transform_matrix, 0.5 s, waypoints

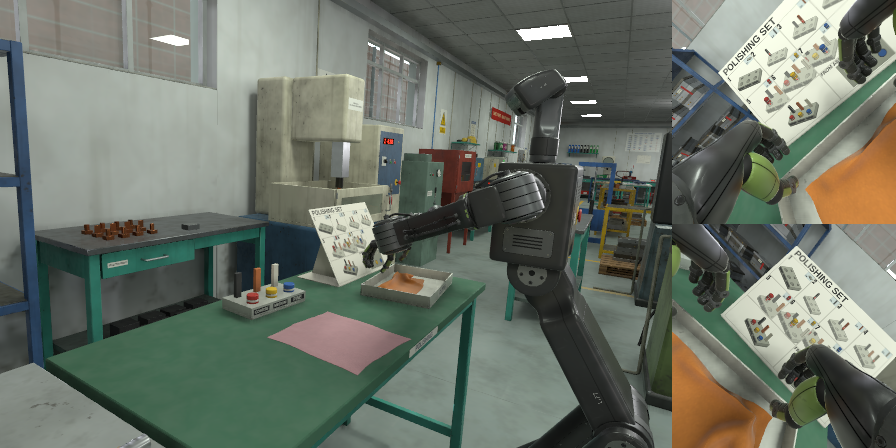R 536 -308 94, 22 4 -97, 94 26 22, 32, tips 15 24 124, 21 70 125, 4 71 125, -12 71 122, -28 73 109. L 520 -119 91, 22 3 -98, -97 8 -22, 32, tips 15 -23 124, 21 -70 125, 4 -70 125, -13 -71 122, -28 -72 109. Base. Camera -117 1206 472, 52 -84 -16, -85 -53 5
right matrix: -0.259 0.940 0.221 0.536 0.966 0.257 0.040 -0.308 -0.019 0.224 -0.974 0.094; gripper: 0.032; thumb: 0.015 0.024 0.124; index: 0.021 0.070 0.125; middle: 0.004 0.071 0.125; ring: -0.012 0.071 0.122; little: -0.028 0.073 0.109
left matrix: -0.067 -0.973 0.220 0.520 -0.997 0.075 0.027 -0.119 -0.043 -0.218 -0.975 0.091; gripper: 0.032; thumb: 0.015 -0.023 0.124; index: 0.021 -0.070 0.125; middle: 0.004 -0.070 0.125; ring: -0.013 -0.071 0.122; little: -0.028 -0.072 0.109
base: 0.000 0.000 0.000

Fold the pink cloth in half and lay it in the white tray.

right matrix: -0.193 0.967 0.167 0.487 0.981 0.192 0.021 -0.132 -0.012 0.168 -0.986 0.083; thumb: 0.015 0.023 0.124
left matrix: -0.140 -0.975 0.174 0.487 -0.990 0.144 0.009 0.060 -0.033 -0.171 -0.985 0.082; index: 0.021 -0.071 0.125; middle: 0.004 -0.071 0.125; little: -0.028 -0.073 0.109
